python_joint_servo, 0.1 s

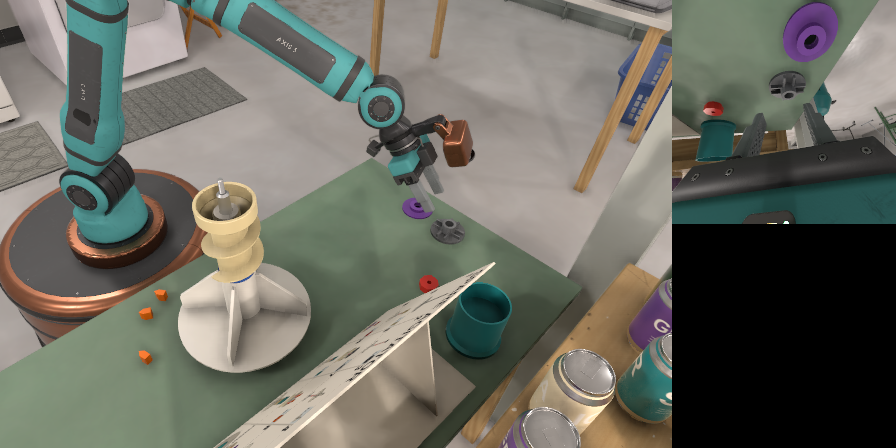R joints -20 16 103 -15 28 23, 859 258 91, 57 8 -82, -13 99 0, 53. Base. Camera 1092 -475 724, -39 61 -69, 84 55 2
arm.servo_j([-0.344, 0.277, 1.790, -0.259, 0.483, 0.402])
arm.gripper.move(0.053)
base.move(0.000, 0.000, 0.000)

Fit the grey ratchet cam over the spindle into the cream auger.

arm.servo_j([-0.355, 0.301, 1.773, -0.275, 0.481, 0.426])
arm.gripper.move(0.050)
